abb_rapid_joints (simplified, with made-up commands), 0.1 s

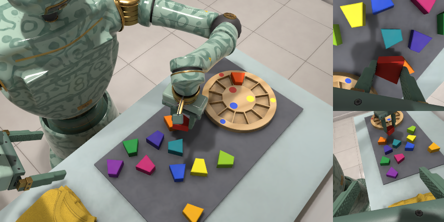R joints 72 54 -12 124 -100 112 -57, 444 -187 1012, 8 77 -63, 100 -6 5, 110. L joints 102 39 -69 114 142 -136 57, 503 159 868, 1 -1 -100, -92 -38 0, 43. Torso joints 140. Base. Camera 825 -171 1600, -43 36 -83, 64 77 0
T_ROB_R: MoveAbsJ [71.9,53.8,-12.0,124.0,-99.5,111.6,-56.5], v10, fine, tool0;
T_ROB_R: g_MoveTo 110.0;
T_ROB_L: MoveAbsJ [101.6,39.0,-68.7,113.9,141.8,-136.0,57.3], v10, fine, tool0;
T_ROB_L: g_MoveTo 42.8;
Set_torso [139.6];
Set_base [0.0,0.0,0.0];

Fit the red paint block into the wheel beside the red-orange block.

T_ROB_R: MoveAbsJ [71.7,53.8,-12.0,124.1,-99.6,111.5,-56.6], v10, fine, tool0;
T_ROB_L: MoveAbsJ [100.1,48.8,-67.0,118.0,143.2,-135.9,44.7], v400, fine, tool0;
T_ROB_L: g_MoveTo 34.8;
Set_torso [140.9];
Set_base [0.2,0.2,0.0];
